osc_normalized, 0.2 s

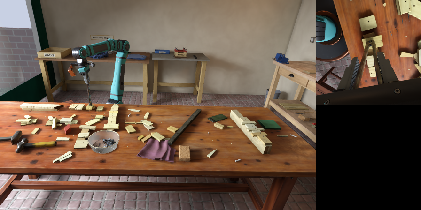R 391 -128 1009, 0 14 -99, 100 0 0, 35. Base. Camera 1882 379 1543, -90 3 -44, 2 100 4

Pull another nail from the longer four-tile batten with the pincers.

[0.000, 0.000, -0.011, 0.000, 0.000, 0.000, 0.37, 0.000, 0.000, 0.000]
